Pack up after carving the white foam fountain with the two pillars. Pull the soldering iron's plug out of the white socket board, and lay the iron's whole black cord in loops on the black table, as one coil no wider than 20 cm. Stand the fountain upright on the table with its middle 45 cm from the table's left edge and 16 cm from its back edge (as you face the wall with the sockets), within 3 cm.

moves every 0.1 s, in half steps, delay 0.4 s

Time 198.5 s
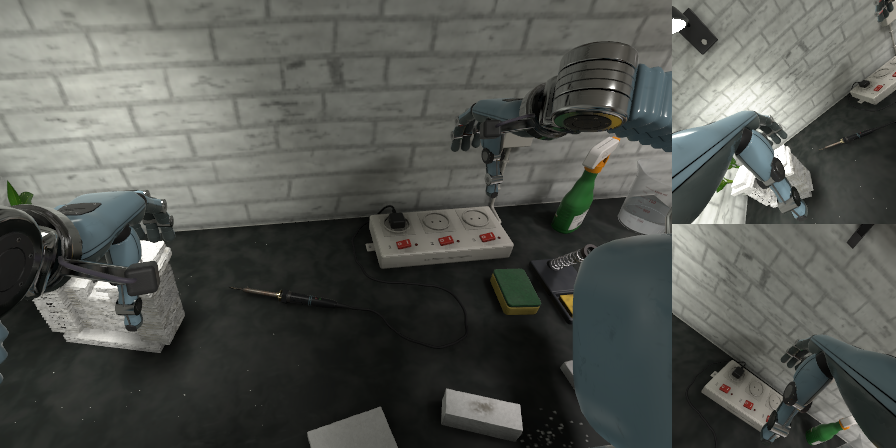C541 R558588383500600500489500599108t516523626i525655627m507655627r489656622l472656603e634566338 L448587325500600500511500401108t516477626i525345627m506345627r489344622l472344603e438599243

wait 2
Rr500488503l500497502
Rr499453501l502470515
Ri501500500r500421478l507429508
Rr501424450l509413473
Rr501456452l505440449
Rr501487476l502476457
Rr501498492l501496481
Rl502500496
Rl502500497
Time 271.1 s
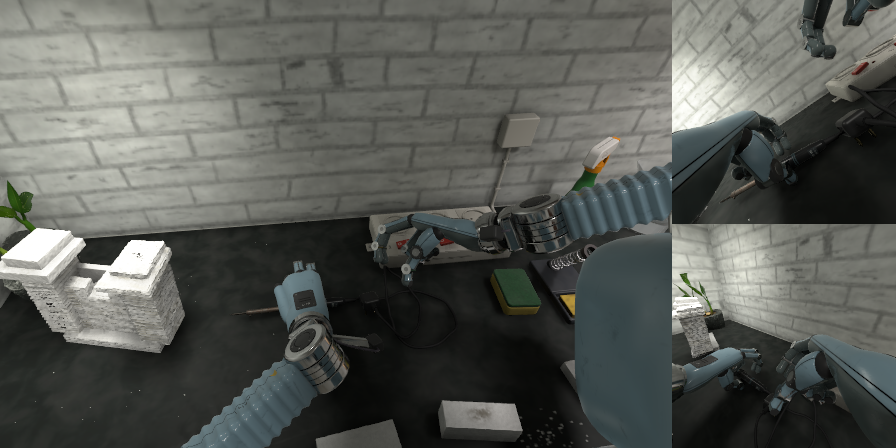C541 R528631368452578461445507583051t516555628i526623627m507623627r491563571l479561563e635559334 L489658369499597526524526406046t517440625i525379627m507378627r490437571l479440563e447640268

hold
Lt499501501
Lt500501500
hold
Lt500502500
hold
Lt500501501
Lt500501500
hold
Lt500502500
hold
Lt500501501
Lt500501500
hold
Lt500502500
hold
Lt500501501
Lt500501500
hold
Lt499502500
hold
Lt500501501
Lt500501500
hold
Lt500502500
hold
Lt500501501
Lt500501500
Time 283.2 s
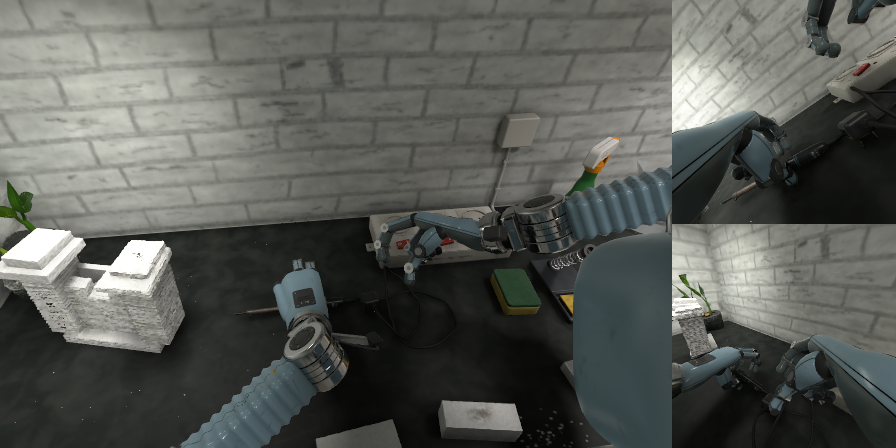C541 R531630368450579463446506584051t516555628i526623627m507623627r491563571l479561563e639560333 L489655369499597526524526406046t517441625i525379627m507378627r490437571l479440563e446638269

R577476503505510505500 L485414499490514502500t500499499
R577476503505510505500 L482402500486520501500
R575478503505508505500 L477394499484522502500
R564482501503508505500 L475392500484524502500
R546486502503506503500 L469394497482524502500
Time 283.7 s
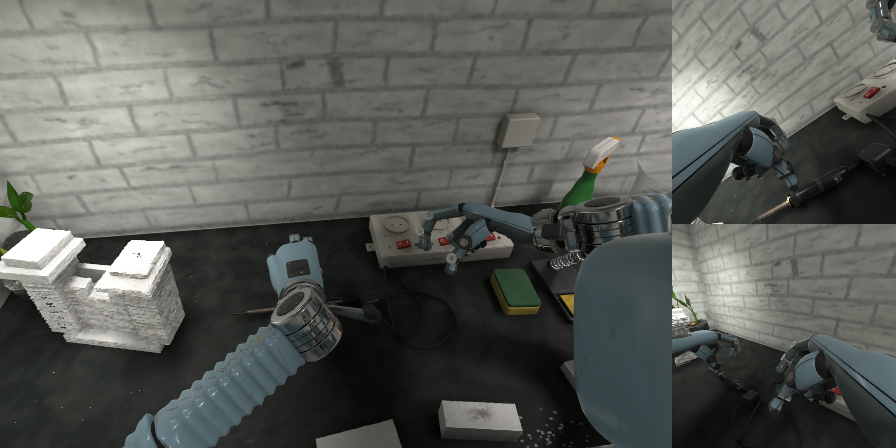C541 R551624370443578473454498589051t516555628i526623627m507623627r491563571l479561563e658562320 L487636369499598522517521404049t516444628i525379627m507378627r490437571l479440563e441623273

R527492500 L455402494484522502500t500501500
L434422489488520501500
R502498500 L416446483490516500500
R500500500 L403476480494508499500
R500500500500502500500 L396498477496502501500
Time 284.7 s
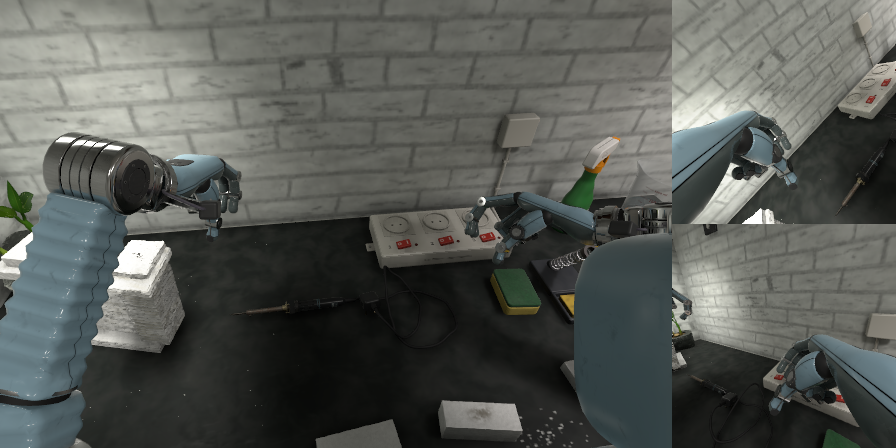C541 R567619370439576479461493592051t516555628i526623627m507623627r491563571l479561563e669563307 L452600363501600501486501401048t516443627i525379627m507378627r490437571l479440563e438602269

L422514483
L446512488
L470508493
L487504497
hold
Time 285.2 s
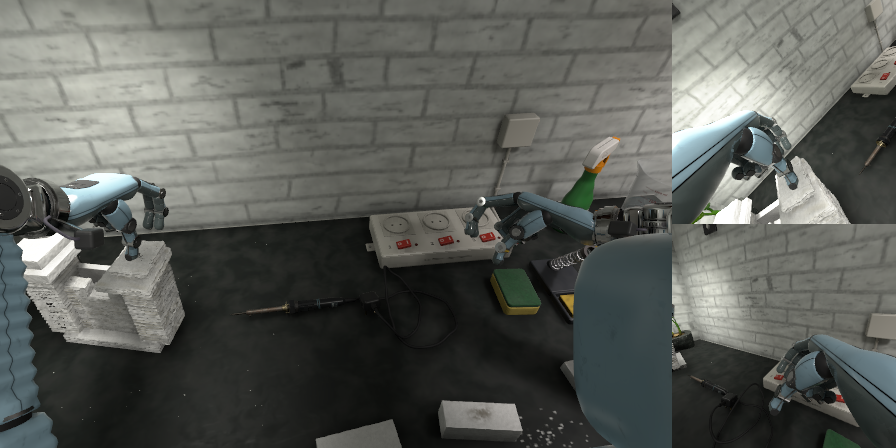C541 R566619370439576479461493592051t516555628i526623627m507623627r491563571l479561563e669563307 L425604357501600501486501401048t516443627i525379627m507378627r490437571l479440563e438605267

hold
hold
hold
Lt500501500i500499500
Lt500508500i501490500m500495500r500500503
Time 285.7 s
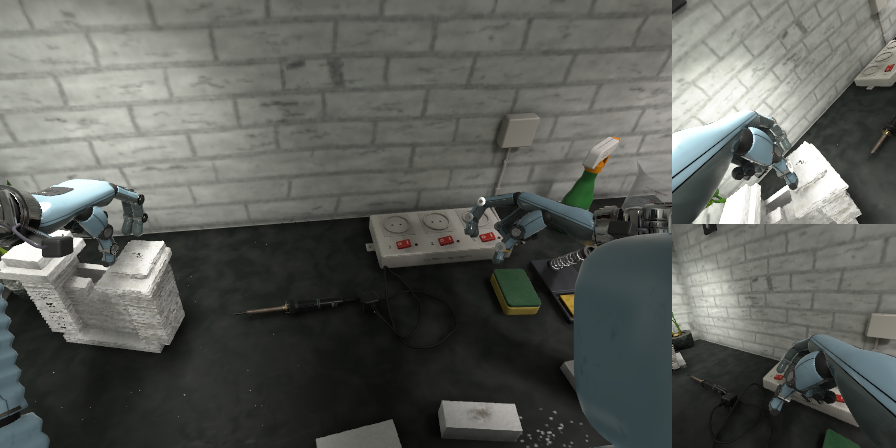C541 R567619370439576479461493592051t516555628i526623627m507623627r491563571l479561563e669563307 L421605356500600501487501401048t516443627i525379627m507378627r490437571l479440563e438605268

Lt500521499i501474498m500481499r499497519l502502510
Lt501533496i500466495m500471498r496459548l500484541
Lt501534494i499467492m500467494r494415545l495438552
Lt500530492i499478493m500470491r498405521l490398520
Li499486495m500481493r502436497l492415492
Lm500489495l497456478
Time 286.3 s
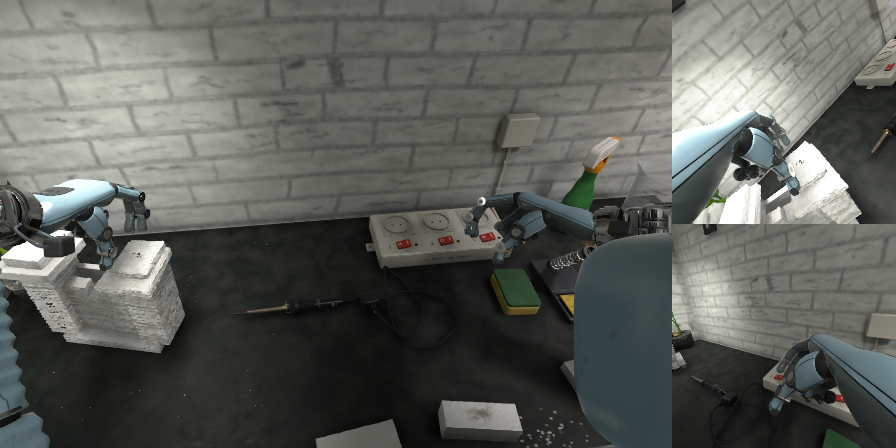C541 R567619370439576479461493592051t516555628i526623627m507623627r491563571l479561563e669563307 L421605356500600500487500401087t516461627i526355626m507361627r490431595l481441578e438605268

Lr502487494l501488489
L500502500t500498501i500501501m500500501r500495498l501495495
L500510500t500495502i500504502m500503502
L501522498t500498501i500501501m499500500
L501536498i500502501m500502501
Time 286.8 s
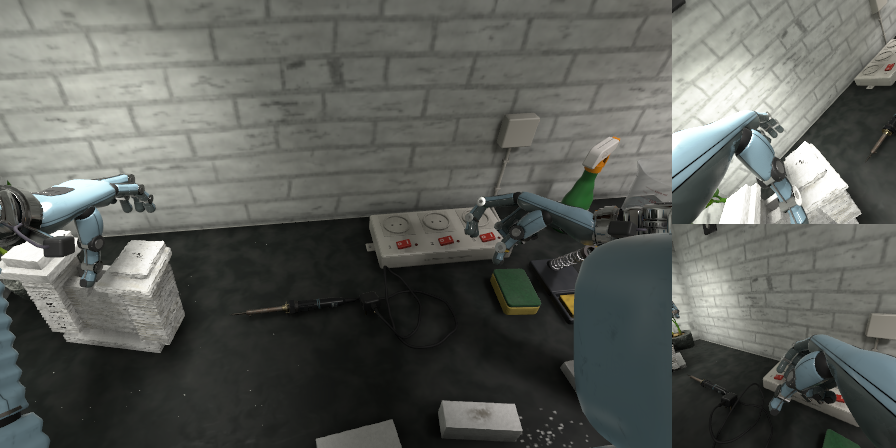C541 R567619370439576479461493592051t516555628i526623627m507623627r491563571l479561563e669563307 L421605356500600500487500401108t516490619i525330618m507330618r489335616l472338596e438605268

L501542498
L501542498
L502536500m500501501
L500528500
L500520500
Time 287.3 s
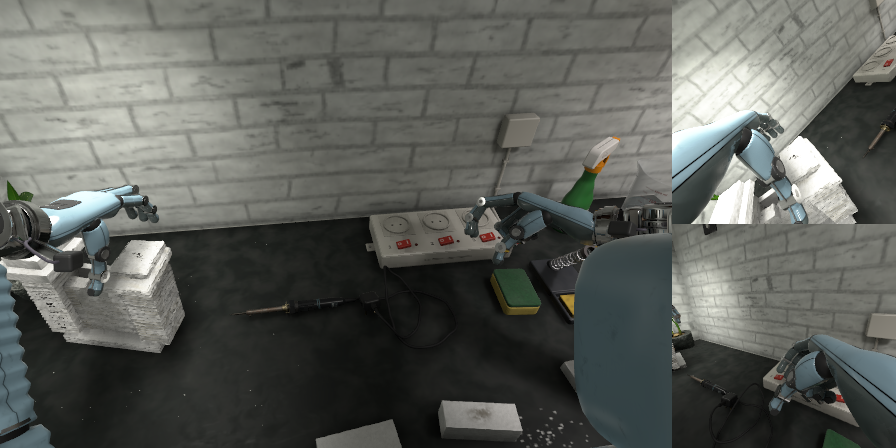C541 R566619370439576479461493592051t516555628i526623627m507623627r491563571l479561563e669563307 L421612356500600500487500401108t516488621i525333620m507332620r489332615l472335594e438611266

hold
hold
hold
hold
hold
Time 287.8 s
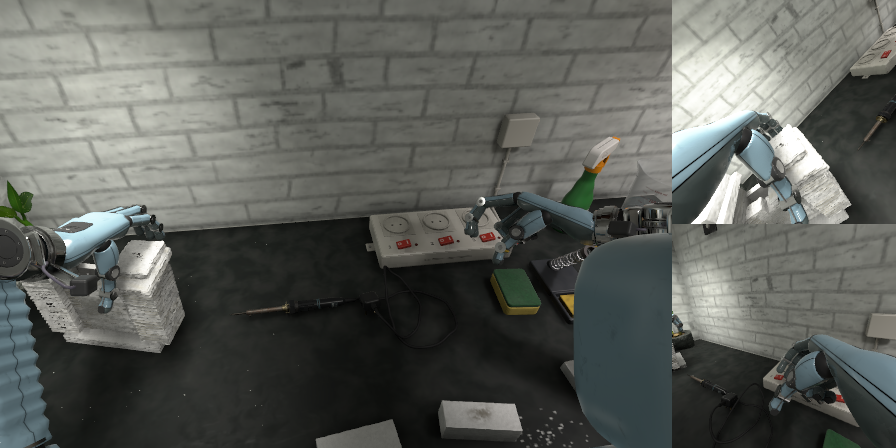C541 R566619370439576479461493592051t516555628i526623627m507623627r491563571l479561563e669563307 L421619356500600500487500401108t516488621i525333620m507333620r489332615l472335594e439616265

L502500500
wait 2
Lt500497502i500502502m500503502r500502502l500502503
Lt500495503i500505503m500505503r500505503l500504505
Lt500495503i500505503m500505503r500505503
Lt500495503i500505503m500505503r500505503l500504504
Li500505503m500505503r500505503l500506505
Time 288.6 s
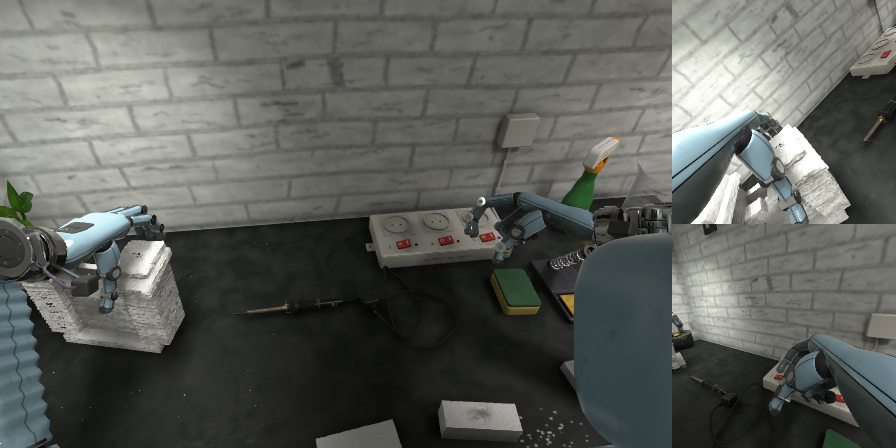C541 R566619370439576479461493592051t516555628i526623627m507623627r491563571l479561563e669563307 L421619356500600500487500401108t516488621i525334621m507334621r489333616l472336595e439616265

Lt500497502i500505503m500505503r500505503l500506505
Lt500497501i500505502m500505502r500505503l500504504
Lt500497501i500505502m500505502r500505502l499504500
Li500505501m500505501r500505501
Lt500498500i500506500m500506500r500505500l500503499
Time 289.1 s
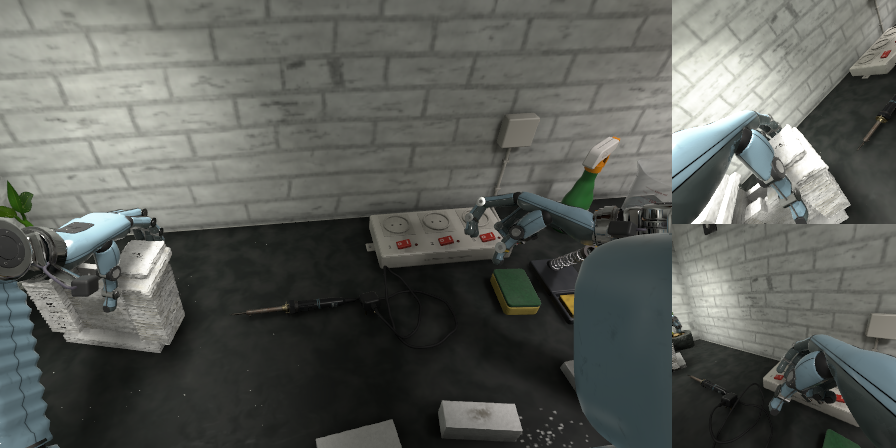C541 R566619370439576479461493592051t516555628i526623627m507623627r491563571l479561563e669563307 L421619356500600500487500401108t516481625i525342626m507342626r489341621l473348606e439616265

Lt500498500i500505500r500505500l500504499
Lt500497500i500505500m500505500r500505500l500505500
Lt499496499i500506500m500505500r500505500
Lt500495500m500505500r500505500l500504500
Lt500495500i500505500m500505500r500505500l500504500
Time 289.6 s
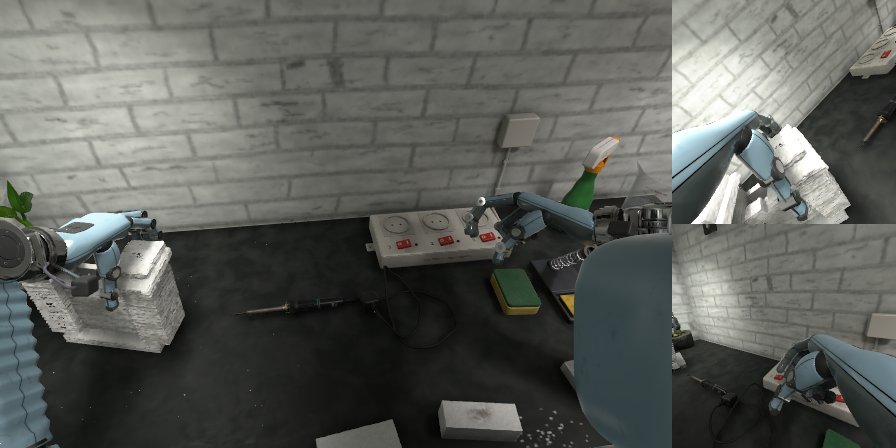C541 R566619370439576479461493592051t516555628i526623627m507623627r491563571l479561563e669563307 L421619356500600500487500401108t517475627i524351627m506350627r489349622l473354607e439616265

Lt500497502i501506500m500505500r500505500l500504499
Lt500495500m500505500r500505500l500504499
Lt500498501i500501500m500500501r500500501l500504500
Lt500490501i500503501m500502500r500501501l500498500
Lt500483504i499509502m500506501r500502501
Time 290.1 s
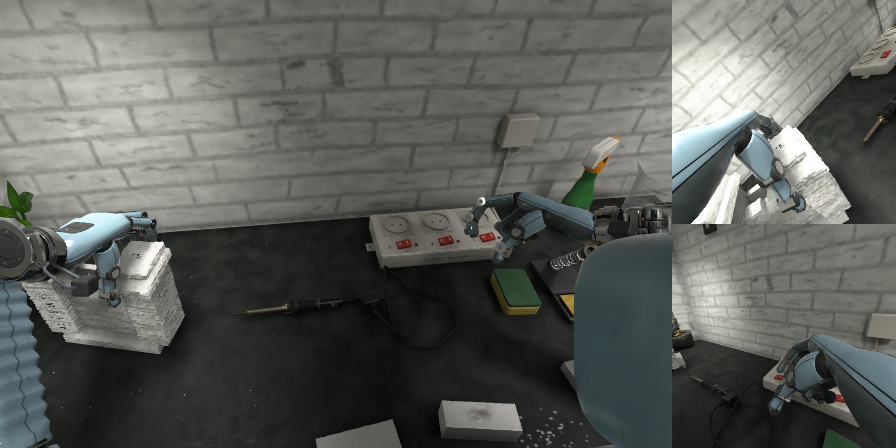C541 R566619370439576479461493592051t516555628i526623627m507623627r491563571l479561563e669563307 L421619356500600500487500401096t516471627i525359627m506357627r489356622l473361607e439616265

Lt500480503i499513502m500509500
Lm500509501
Lt500483503
Li500515503m500510501r500504501
hold
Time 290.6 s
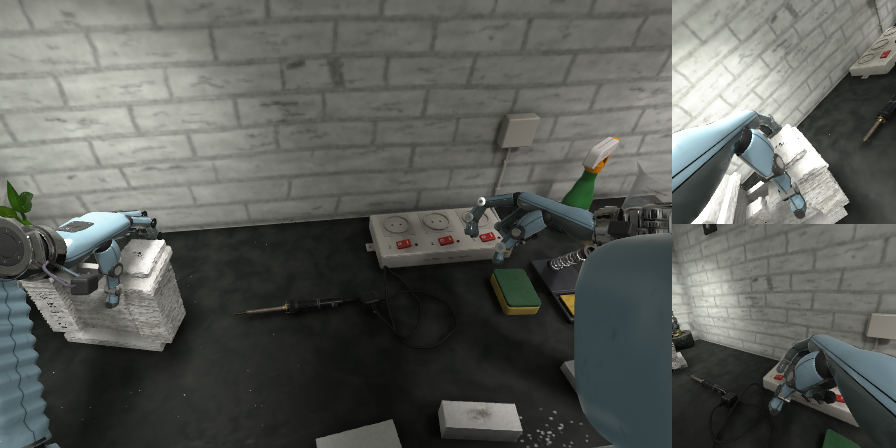C541 R567619370439576479461493592051t516555628i526623627m507623627r491563571l479561563e669563307 L421619356500600500487500401102t516473627i525356626m506354627r489353622l472361606e438616265

hold
L500496500
L500482500
L505462505
L513446511500498500500
L533452527500496500500
L554466547502492500500
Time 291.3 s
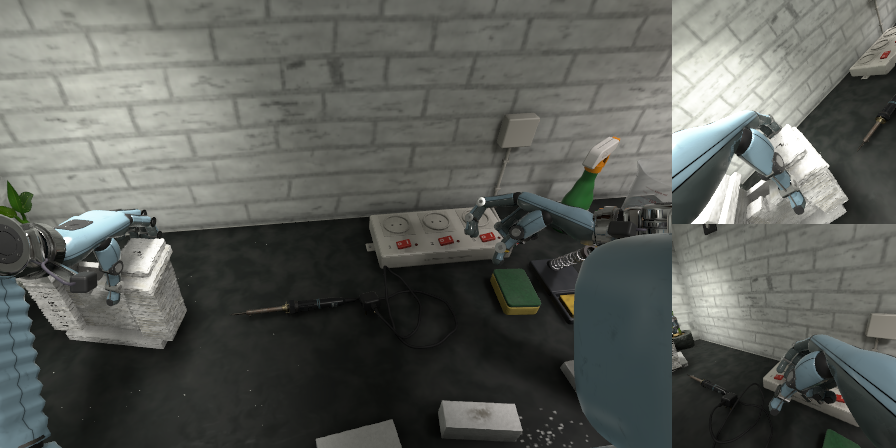C541 R566619371439576479461493592051t516555628i526623627m507623627r491563571l479561563e669563307 L421617356500600500487500401100t516471627i525355627m506354627r489353622l472361606e438614265

L570482562502490501500
L580492572502488501500
L587498574502488500500
L588498576502488500500
L588498576504490499500
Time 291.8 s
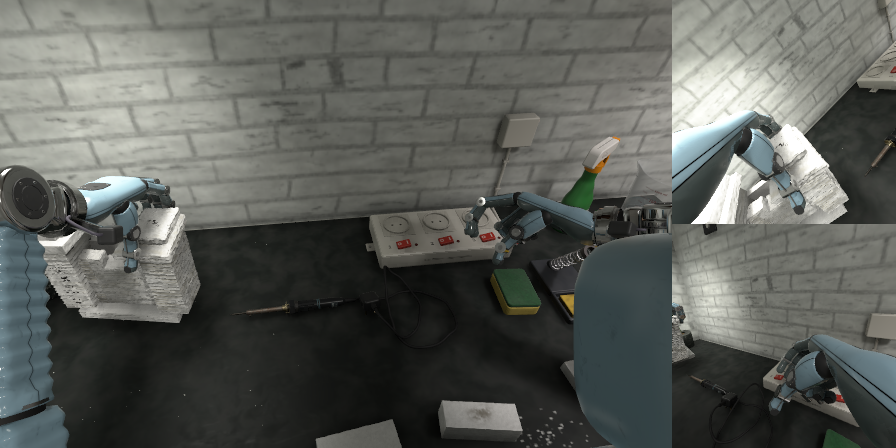C541 R566619370439576480461493592051t516555628i526623627m507623627r491563571l479561563e669563307 L432607366500600500493500400100t516471627i525355627m506354627r489353622l472361606e438605271

L586500576504490499500
L575510565502490500500
L559522550502492500500
L536538531
L513548511
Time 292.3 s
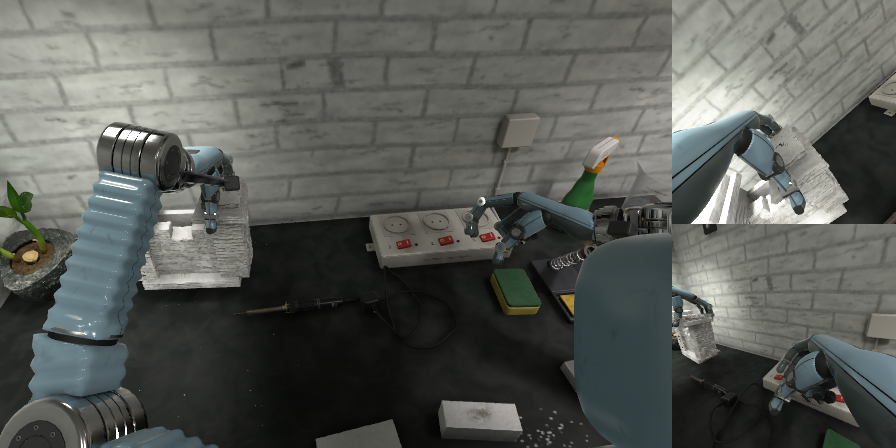C541 R566619370439576480461493592051t516555628i526623627m507623627r491563571l479561563e669563307 L456607386500600499504499400100t516471627i525355627m506354627r489353622l472361606e443602289

L502544501
L501530498
L501516498
hold
hold
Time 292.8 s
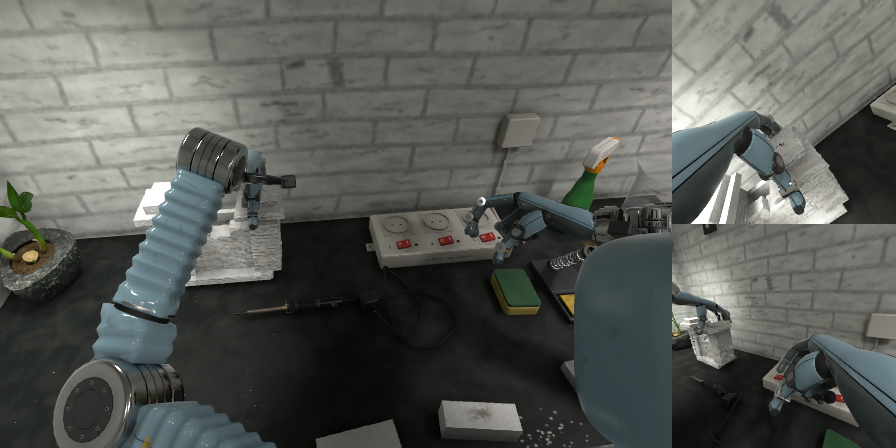C541 R566619370439576479461493592051t516555628i526623627m507623627r491563571l479561563e669563307 L465617394500600500508500400100t516471627i525355627m506354627r489353622l472361606e446608294

L500506500t500487503i499514502m500509501r501504501
Lt500494502i499506501m500504500r500502501
Lt500500501i500499500m500499500r500499500
Lt500501500i500497500m500497500r500497500l500497500
Lt500502499i500495500m500495500r500496500l500495500
Lt500511497i500491499m500489498r500489498l500486498
Lt500519493i500482495m500484495r500485495l500482492
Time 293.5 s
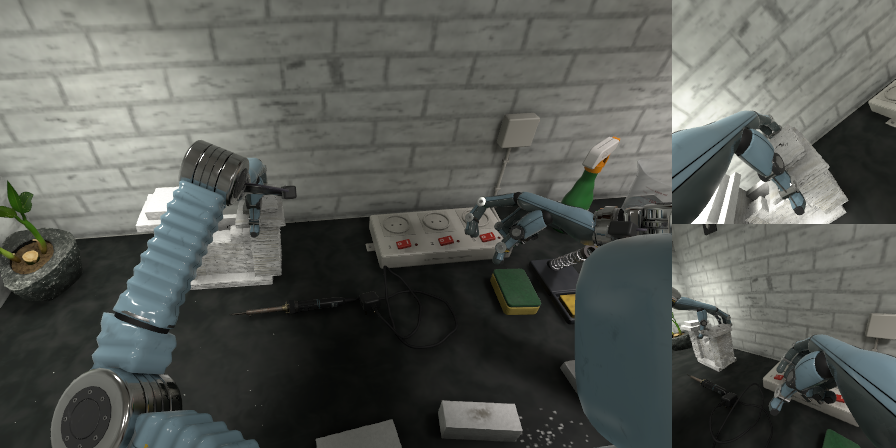C541 R567619370439576479461493592051t516555628i526623627m507623627r491563571l479561563e669563307 L465618394500600500508500400102t516472627i525354626m506353627r489352622l472361606e445609293

Lt500516493i500486495
Lt500506497i500492497
Lt500500499l500497498
Lt500498500
Ll500498498
L500498500t500499500
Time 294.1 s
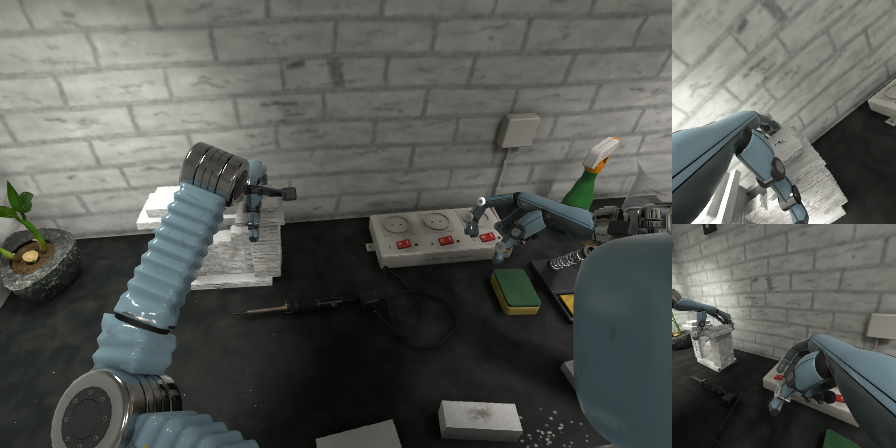C541 R567619370439576479461493592051t516555628i526623627m507623627r491563571l479561563e669563307 L465619394500600500508500400108t516488621i525336622m506336622r489336618l472340599e445609293

hold
hold
L500488498
L500472498
L500452500
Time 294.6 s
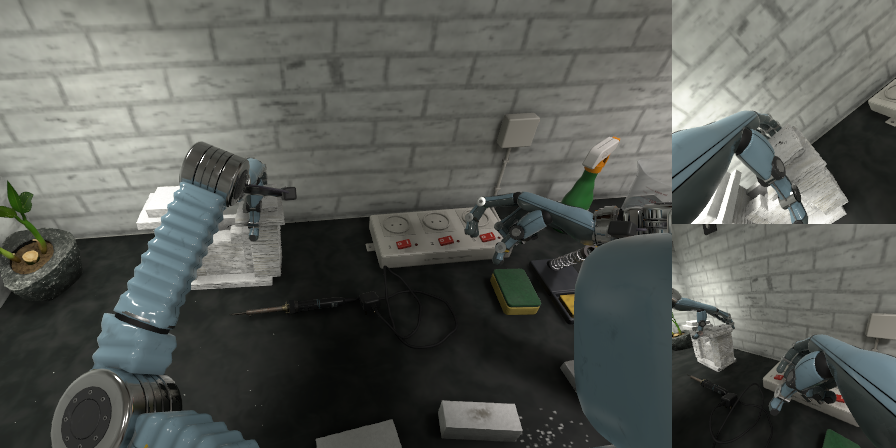C541 R567619370439576479461493592051t516555628i526623627m507623627r491563571l479561563e669563307 L465619394500600500508500400108t516487621i525335622m506335622r489335617l472337596e445609293

L499438496
L492432483
L482436467
L470454441
L457474420
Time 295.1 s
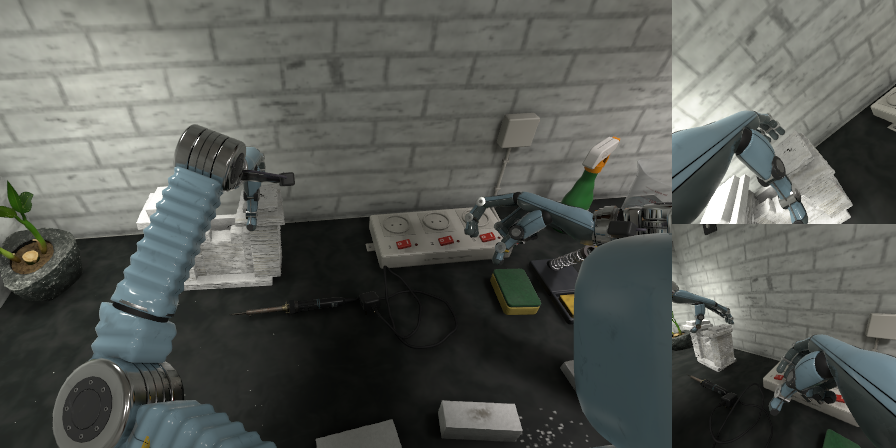C541 R566619371439576479461493592051t516555628i526623627m507623627r491563571l479561563e669563307 L465609393500600500508500400108t516487621i525335622m506335622r489335617l472337596e446605296

L449484407
L449488403e476494405
L451490405e484514424
L453490406e490532447
R500500500 L455492414e495536462
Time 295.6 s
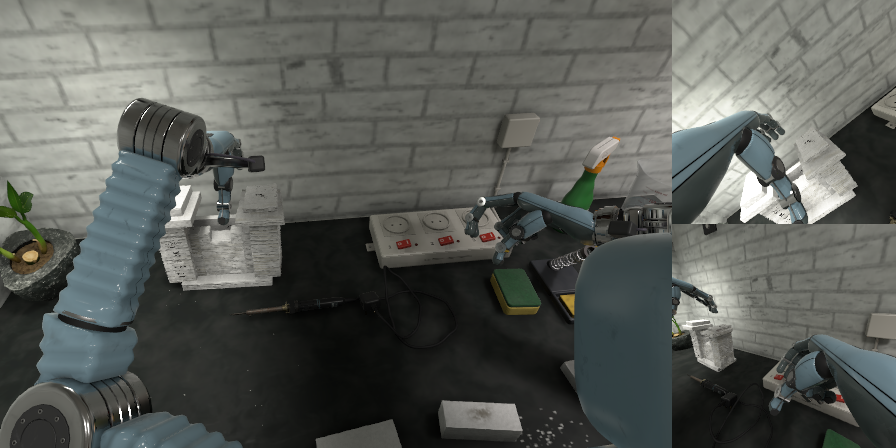C541 R566619370439576479461493592051t516555628i526623627m507623627r491563571l479561563e669563307 L455598376500600501508501400108t516487621i525335622m506335622r489335617l472337596e441598281

L460494427e498532472
L471494447e499516486
L484500469
L492500485
hold
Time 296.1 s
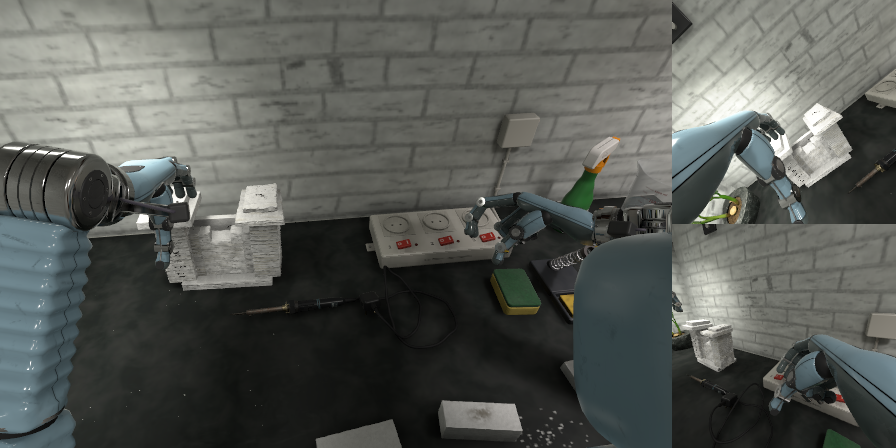C541 R566619370439576480461493592051t516555628i526623627m507623627r491563571l479561563e669563307 L442595352500600502507502400108t516487621i525335622m506335622r489335617l472337596e438607266

hold
hold
hold
hold
hold
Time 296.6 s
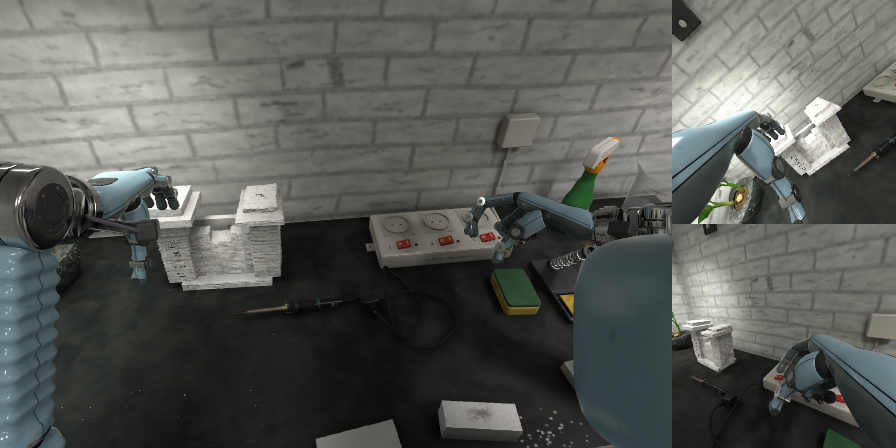C541 R566619371439576479461493592051t516555628i526623627m507623627r491563571l479561563e669563307 L440595348500600500508500400108t516487621i525335622m506335622r489335617l472337596e438608265

hold
hold
hold
hold
hold
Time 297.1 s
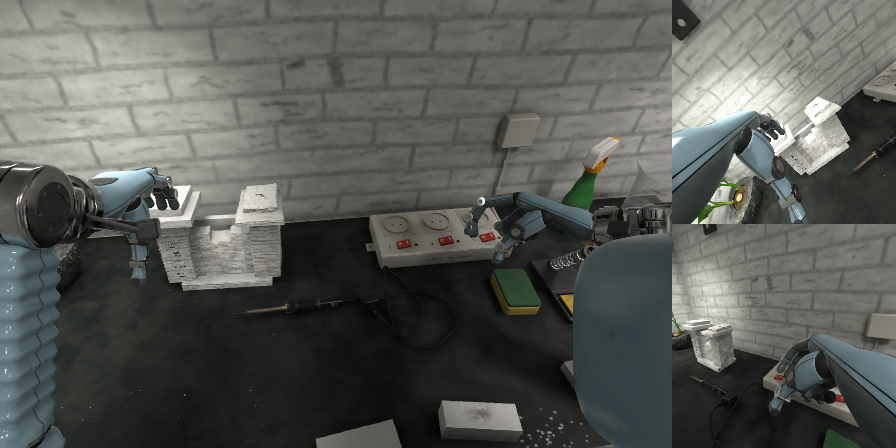C541 R566619371439576479461493592051t516555628i526623627m507623627r491563571l479561563e669563307 L440595348500600500508500400108t516487621i525335622m506335622r489335617l472337596e438608265

hold
hold
hold
hold
hold
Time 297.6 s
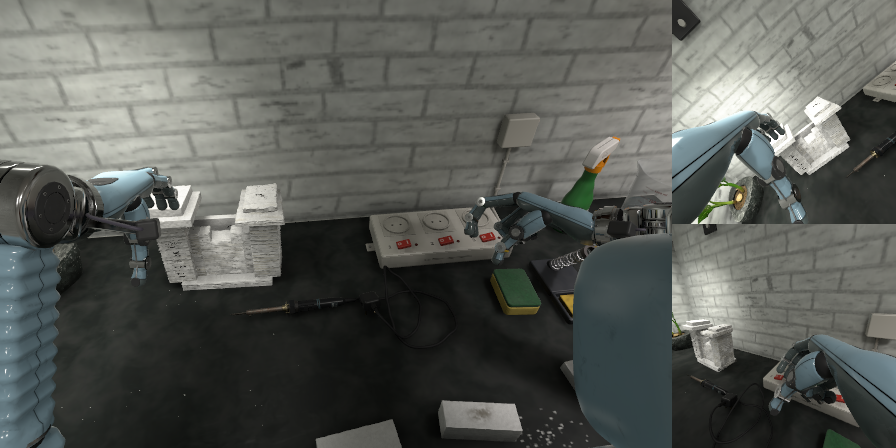C541 R566619370439576479461493592051t516555628i526623627m507623627r491563571l479561563e669563307 L440595348500600500508500400108t516487621i525335622m506335622r489335617l472337596e438608265

done
